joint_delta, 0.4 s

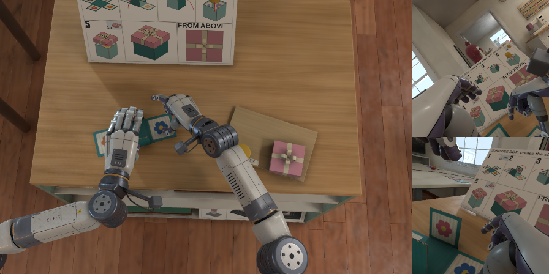R joints 74 21 -68 57 97 -34 1, 766 -18 749, 11 59 -80, 86 34 37, 52, tips 17 2 122, 15 95 126, 6 44 74, -10 40 66, -21 39 60. L joints 82 28 -78 104 9 -70 76, 683 27 865, 69 -9 -72, -71 9 -69, 82, tips 15 2 124, 21 -96 126, 4 -96 126, -13 -96 121, -28 -96 106. Torso joints 415. Base. Camera 330 -146 2023, 28 0 -96, 2 -100 1

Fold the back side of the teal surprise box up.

R508491497503482505519514t492487498i500500500m500500500r500500499l500500500 L502583515518556610450501t500500500i500500500r500500500l500500499 B500500500
